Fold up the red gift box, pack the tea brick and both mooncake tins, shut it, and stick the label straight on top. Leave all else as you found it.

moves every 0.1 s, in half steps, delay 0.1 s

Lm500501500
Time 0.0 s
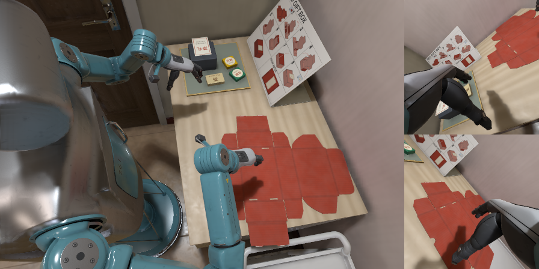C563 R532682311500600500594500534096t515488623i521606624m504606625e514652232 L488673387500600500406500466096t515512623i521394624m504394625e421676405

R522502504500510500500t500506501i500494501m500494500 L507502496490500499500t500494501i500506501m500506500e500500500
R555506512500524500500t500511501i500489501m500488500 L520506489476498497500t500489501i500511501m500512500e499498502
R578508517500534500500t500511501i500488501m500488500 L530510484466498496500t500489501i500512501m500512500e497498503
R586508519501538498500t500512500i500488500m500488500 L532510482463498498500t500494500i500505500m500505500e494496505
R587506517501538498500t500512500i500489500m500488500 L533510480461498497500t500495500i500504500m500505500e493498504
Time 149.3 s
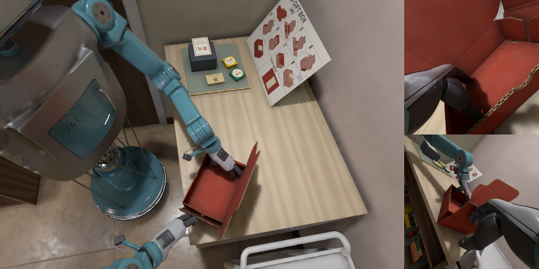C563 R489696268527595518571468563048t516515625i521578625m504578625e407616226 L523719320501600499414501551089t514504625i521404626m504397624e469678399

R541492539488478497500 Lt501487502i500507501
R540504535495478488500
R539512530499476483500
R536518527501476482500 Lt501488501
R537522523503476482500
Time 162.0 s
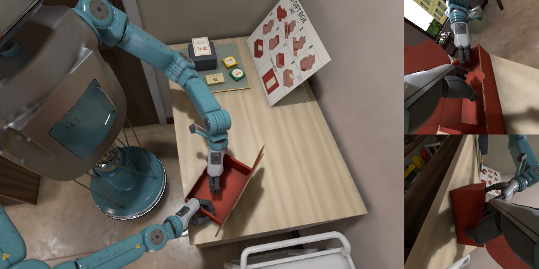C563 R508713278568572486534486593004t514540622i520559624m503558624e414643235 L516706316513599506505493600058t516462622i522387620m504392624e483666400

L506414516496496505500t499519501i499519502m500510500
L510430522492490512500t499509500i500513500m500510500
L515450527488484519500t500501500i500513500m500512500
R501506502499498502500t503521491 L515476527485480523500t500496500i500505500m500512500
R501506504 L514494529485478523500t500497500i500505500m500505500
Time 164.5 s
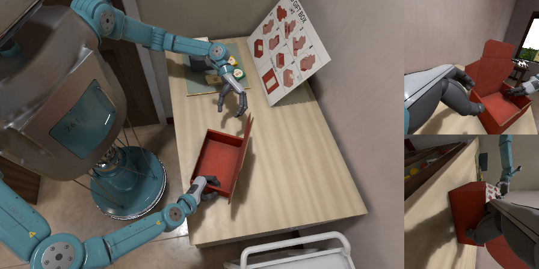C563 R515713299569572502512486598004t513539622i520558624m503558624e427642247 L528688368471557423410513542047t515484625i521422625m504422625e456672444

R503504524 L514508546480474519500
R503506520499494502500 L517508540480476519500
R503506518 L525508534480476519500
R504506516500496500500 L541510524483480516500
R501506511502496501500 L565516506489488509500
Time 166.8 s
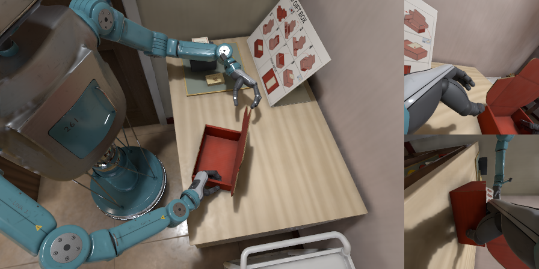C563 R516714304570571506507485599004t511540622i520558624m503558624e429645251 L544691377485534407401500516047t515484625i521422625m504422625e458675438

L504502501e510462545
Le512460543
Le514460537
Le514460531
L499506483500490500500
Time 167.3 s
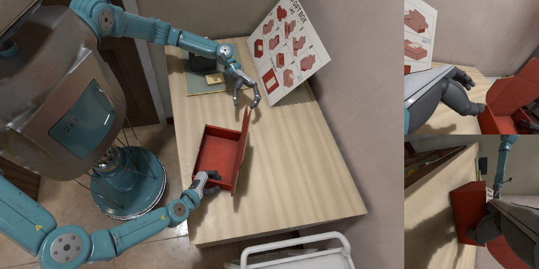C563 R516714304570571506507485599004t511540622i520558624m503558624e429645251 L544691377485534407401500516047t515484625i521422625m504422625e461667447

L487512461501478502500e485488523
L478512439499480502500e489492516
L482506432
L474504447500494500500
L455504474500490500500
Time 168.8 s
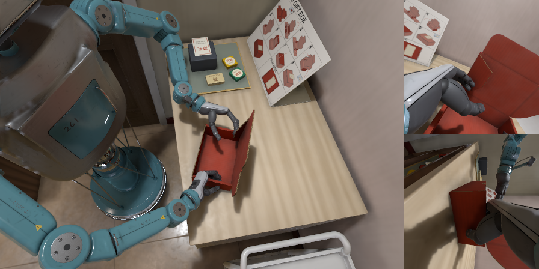C563 R517714304570571506507485599004t511540622i520558624m503558624e429645251 L526692344534534412407500464047t515484625i521423625m504422625e468661446

L538500463500480500500
Li500499501
L496502501500498500500i500498501
L474502509i500497501m500499500
L461504513i500497500
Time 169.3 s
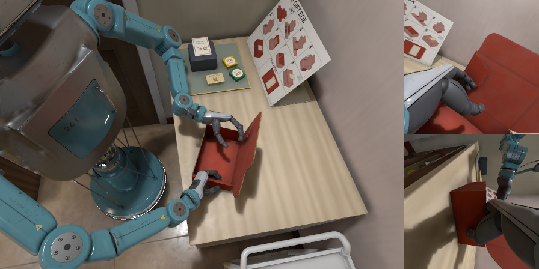C563 R517714304570571506507485599004t511540622i520558624m503558624e429645251 L530692339544534417412500453046t515484625i521424626m504422625e469669435

L456504516i500497500
L456502514i500498499
L456502514
L456504516
L456504514i499500500
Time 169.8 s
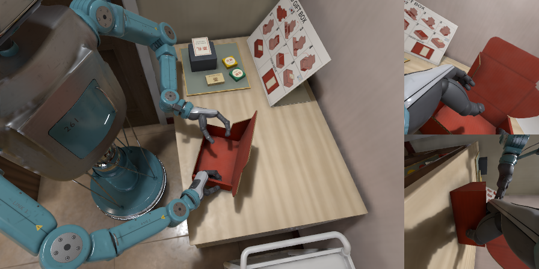C563 R517714304570571506507485599004t511540622i520558624m503558624e429645251 L518692343544534417412500453048t515484625i521421625m504422625e464669440

L472502511i500501500
L491502504
L502504501
hold
hold
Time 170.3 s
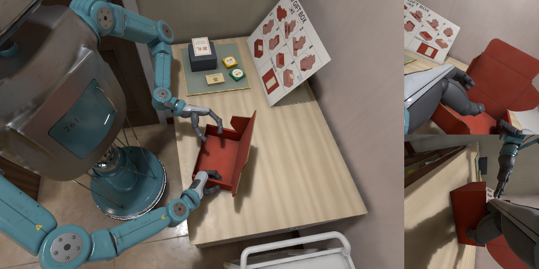C563 R517714304570571506507485599004t511540622i520558624m503558624e429645251 L512692345544534417412500453048t515484625i521422625m504422625e461669443

hold
L505498497
L507488492495504494500
L511468482491512487500
L512448474488520478500
L506430464484528470500
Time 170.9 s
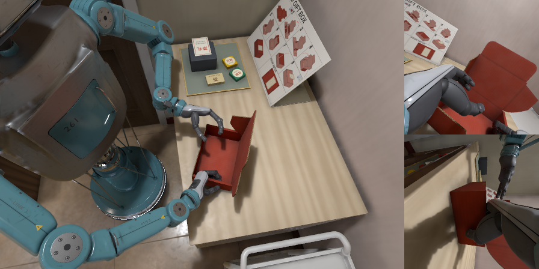C563 R517714304570571506507485599004t511540622i520558624m503558624e429645251 L512688343542529414410503456048t515484625i521422625m504422625e462669444

L496418457484536462500
L484414454488544457500
L470422452494552457500
L457440454505558456500e514478510
L449464460517560457500e512478510
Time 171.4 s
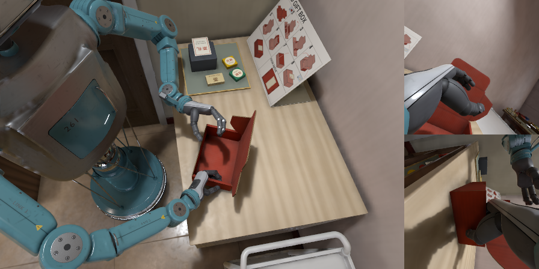C563 R517714304570571506507485599004t511540622i520558624m503558624e429645251 L508667332516509402406531487048t515484625i521422625m504422625e466664445

L448496470531556459500e514476510
L461528484545550461500e516474511
L482552499556538464500e516474511
L508570517563526470500e514472510
L530572532564514473500e514472510
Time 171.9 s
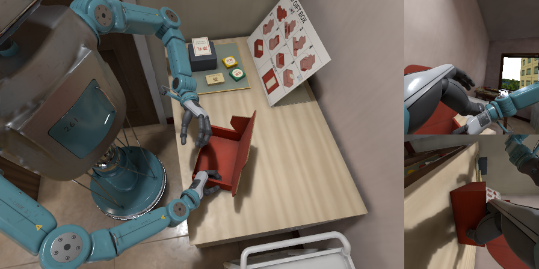C563 R517714304570571506507485599004t511540622i520558624m503558624e429645251 L495669326479540411428556542048t515484625i521422625m504422625e470658448

L552572544563500477500e512476510
L566562553558490479500e510480509
L567548555549486481500e506482508
L562532551540484485500e505484506
L552522542531486488500
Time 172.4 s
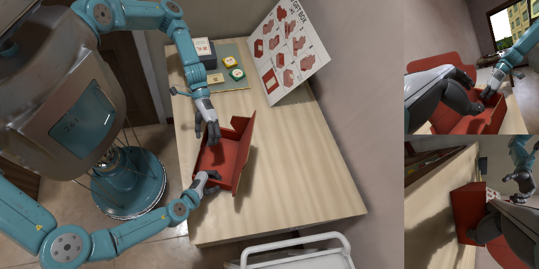C563 R517714304570571506507485599004t511540622i520558624m503558624e429645251 L507686339491582444439540568048t515484625i521422625m504422625e472652450

L536514527519490491500
L519508512509494496500
hold
hold
L504502499
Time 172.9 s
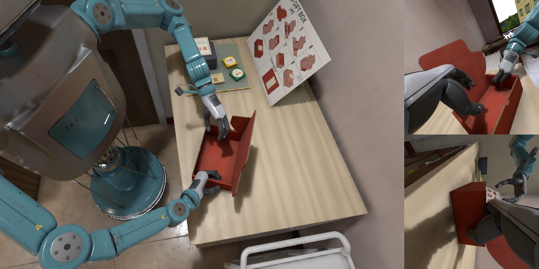C563 R517714304570571506507485599004t511540622i520558624m503558624e429645251 L515689346501590457436534569048t515484625i521422625m504422625e473651451

L504502499
R499530504t505516494i500490496m501494498 L507502498502498501500
R499518502499498502500t501505498i500497499m500498499 L512504495514492502500
R500508500t500499500i500501500m500501500 L517506492526486503500
R500506500t500499500i500501500m500501500 L519506491532482505500
R500506500500500500500t500498500i500502500m500502500 L517504492534480506500
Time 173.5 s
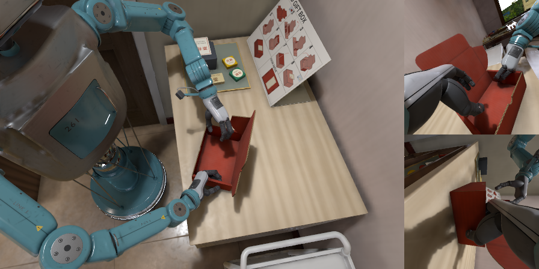C563 R517714304570571506507485599006t511538622i519560624m503560624e429644251 L517690345502595468431524568048t515484625i521422625m504422625e475653447

Rt500498500i500502500m500502500 L517504492534480506500
R500500500t501491501i500507500m500507500 L515508492532482505500
R498474501t503482502i501514501m500512501 L512526493528484504500
R493446502t504480502i501517501m500515501 L509544496524486503500
R489424501501500502500i501511501m501512501 L504564499514492502500
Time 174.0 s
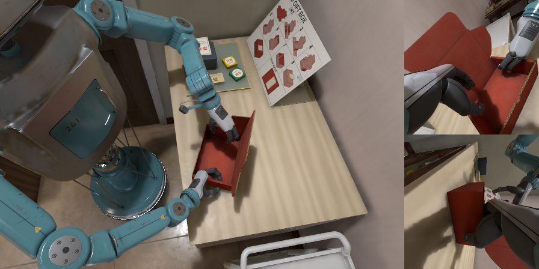C563 R516711305570571506507485599029t512526623i520570625m503569625e429643250 L521694344501600495420504559048t515484625i521422625m504422625e482657433

R489418501507504506500t502493501 L500576500506498502500
R493438496516510511500i501501500 L499582504
R494466492525516516500 L498576501
R497484489530518519500 L498560501500500500500e488516497
R497492489529518521500 L498546499e493510496
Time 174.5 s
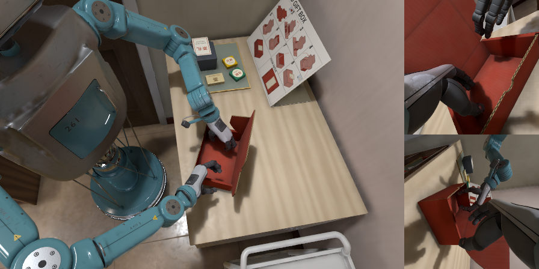C563 R514696304564576510517473595048t515515625i521578625m504578626e428630243 L521713344500600500418500558048t515484625i521422625m504422625e479663429

R499496489529518521500 L499536502
R499496489530518519500 L498530501
R500496487528520519500 L500528500
R498496487527520520500 L498528499501500502500
R500498487529518521500
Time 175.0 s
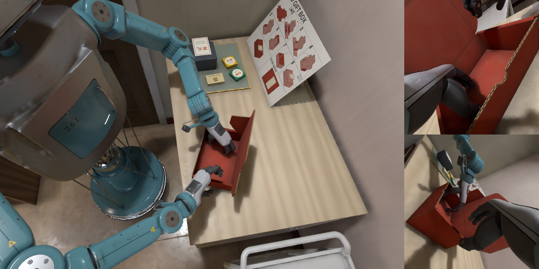C563 R512694301553582521539455580048t515515625i521578625m504578626e425633241 L521719344500600499418500558049t514486624i521422625m504422625e477665428

R502498486530518519500
R502498486530518519500 L494528505
R501496488529518521500 Lt502497500
R501496488527520520500
R500498487527520520500 Lt502496500
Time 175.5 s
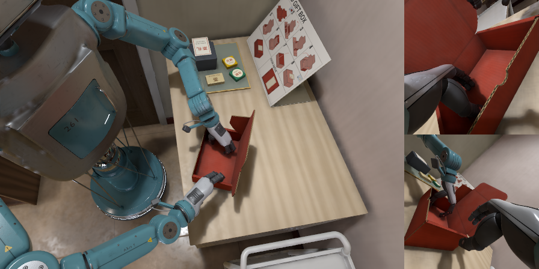C563 R512693299542583536559445558048t515515625i521578625m504578626e422635239 L521719344499600500418500558049t514487624i521422625m504422625e478665427

R500500487530518519500 Li499499501m500498501
R500498487530518519500 Lt503495500
R500498487529520521500
R500498487529520521500 Lm500498501
R501498488527518520500 Lt504495500
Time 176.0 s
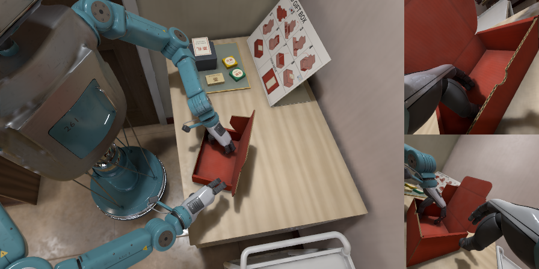C563 R510692296535579550577445531048t515515625i521578625m504578626e418638236 L521719344500600499418500558049t514486624i521422625m504422625e477665428

R502500486527518520500 Lt504494500
R500500487530518519500
R500500487530518519500
R500498487527520520500 Li500499500
R500498487527520520500 Lt505493500
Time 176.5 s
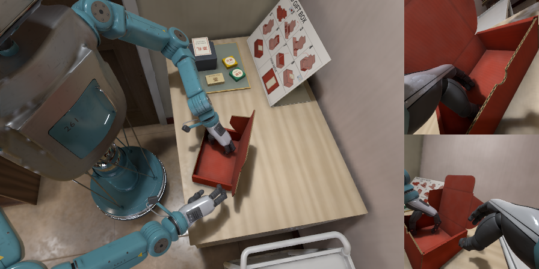C563 R510691293532570564589455504048t515515625i521578625m504578626e414641235 L521719344500600499419500558049t514486624i521422626m504422625e477665428

R500500487530518519500
R500500487530518519500
R500500487529518521500
R499500489527518520500
R500500487527520520500 Lt505492500
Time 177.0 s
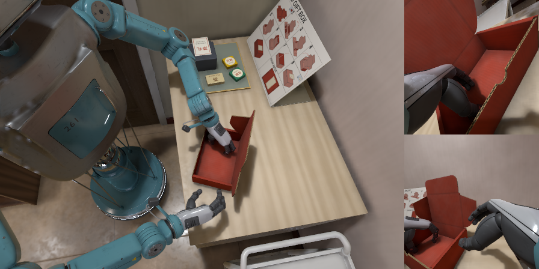C563 R508690291532557576594474479048t515515625i521578625m504578626e410644233 L521719344500600499419500558049t514486624i521421625m504422625e477665428

R500500487529520521500 Lt506492501
R501502488530518519500
R513506485526518518500 Lm500499501
R545522476519512514500 L497530503502498501500i500501500
R568530466510506507500
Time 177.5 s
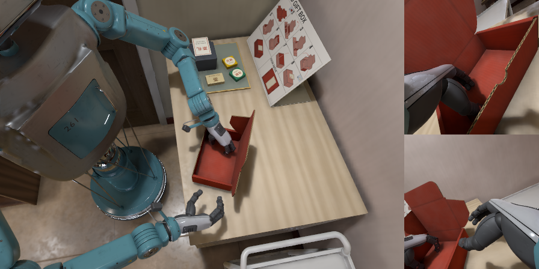C563 R509689288537543582592497460048t515515625i521578625m504578626e405649233 L521719344499600500419499558049t514485625i521421625m504421625e478665428

R556518471 Lt506492499m500499501
R522508488499502502500
R505504497
Lt506491499
hold
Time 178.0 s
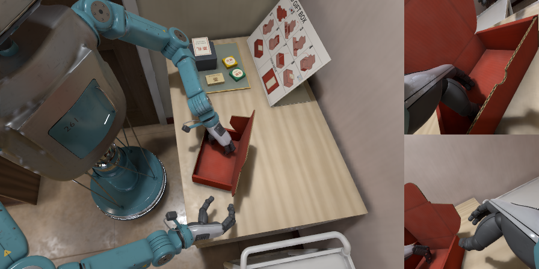C563 R518693283538541583591500458048t515515625i521578625m504578626e417641237 L521719344500600500419500558049t515485625i521421625m504421625e478665428

Lt507491499
Re492514500
R502502499e487522500
Re487520500
Lt503495500
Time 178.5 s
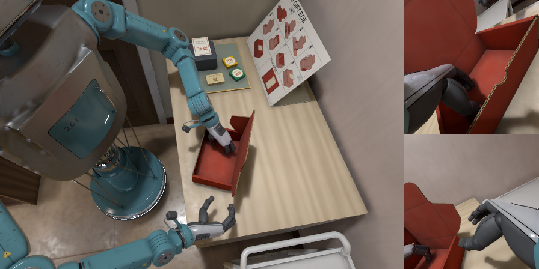C563 R518693283538541583591500458048t515515625i521578625m504578626e416643237 L521719344500600500418500558044t518482624i521422625m504422625e477665428

Re494514500
Lt500498500
Re493514502 Lt500499500
R506502502 Lt499500500
R521506514 L496528505t498500501
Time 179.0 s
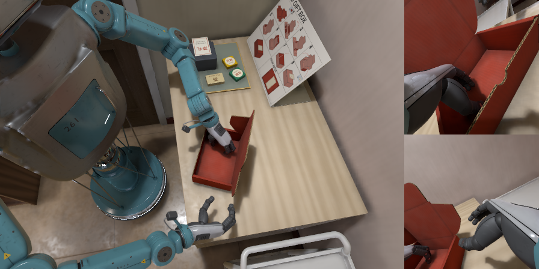C563 R518693283538541583591500458048t515515625i521578625m504578626e414646237 L521719344500600499418501558043t519481624i521422625m504422625e477665428

R536506533 Lt498501501
R535506550 Lt497502501m500497502
R521504556500502500500 Lt496503501
R488504549500508500500 Lt496504501
R458504538500514500500 Lt495504500
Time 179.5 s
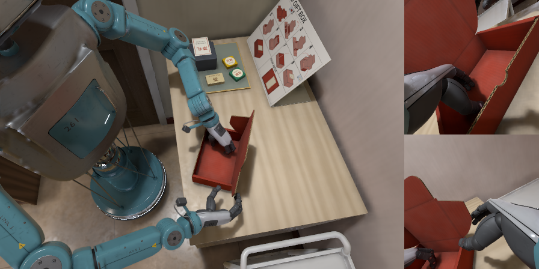C563 R523693294539541583590500457048t515515625i521578625m504578626e419649243 L521719344500600499418500557043t518481624i521422625m504423625e477665427

R446502534500518500500e435564495 Lt495505500m500496501
R453500547500520500500 Lt494505500m500495501
R470496560501522498500m500497499 Lt494505500i500499500
R488494569501522498500i500497500
R506496573502524499500i500496500 Lt495505500m501496501
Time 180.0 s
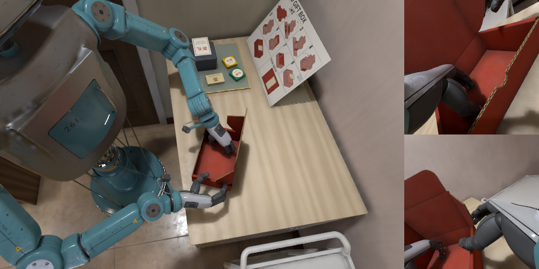C563 R513694304553542574581500441050t515515625i521581625m504579625e406665246 L521719344500600499418500557047t515484624i521422625m504421625e477665427

R521496571502526499500i501495500e517548584
R537498565500528500500i501494500e533532587
R551500554500530500500e545520590
R559504540500530500500i500497500e546510593 Li501499501m500498502
R561506528500528500500i500499500m500501500e544500586 Lt498503501m500499502
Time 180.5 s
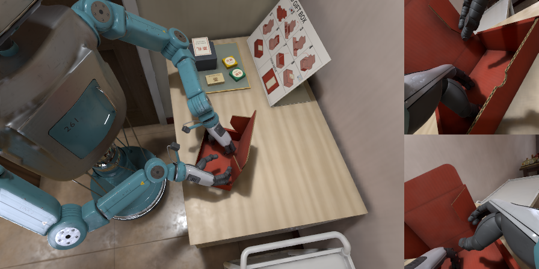C563 R521693318570541558563500423046t515515625i521576625m504578625e411676267 L521719344500600499418500557049t514485624i521422625m504420625e477665427

R541504516500518500500i500501500 Lt498502501
R515502506 Lt499502501i500498500
R486502504i501503501 Lm500499501
R467502507m500501501
R454502507i500504501 Lt499501501m500499501
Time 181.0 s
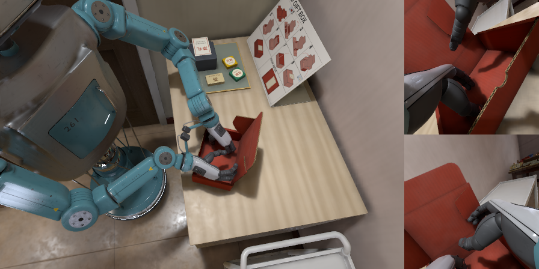C563 R525693320576541550555500416047t515515625i521576626m504578625e416677278 L521719344500600499418500557050t514486625i521421626m504421626e477665427

R452502507i500503500 Lt500501500i500501500
R452504509e468516487 Lm500500501
R454502509e469514485
R454502509e468514489
R456502508i500499500e469512493 Lt501500500
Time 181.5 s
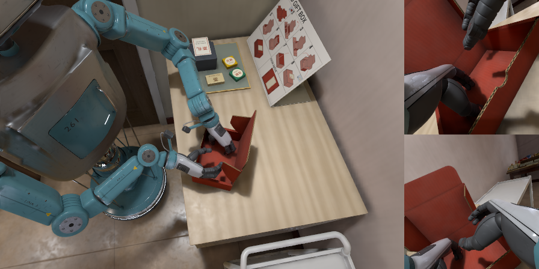C563 R512693323576541550555500416049t515515625i522579626m504579626e407682275 L521719344500600499418500558050t514486625i521421626m504421626e478665427

R472502504 Li500501499m499500500
hold
Lt501499500
hold
Lm500501501
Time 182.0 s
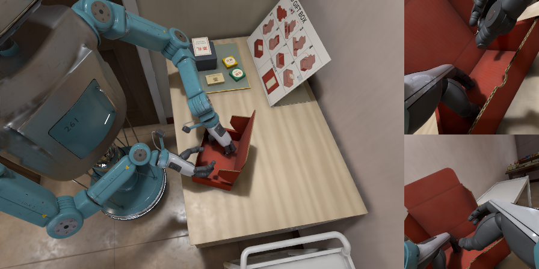C563 R507693323576541550555500416048t515515625i522578626m504579626e403683274 L521719344500600500418500558049t514486624i521422625m504420625e477665427

Lt502497500i500501500m500501500
Lt502493500i500504500m500502500
R506502500
hold
hold
Lt501495500i500502500
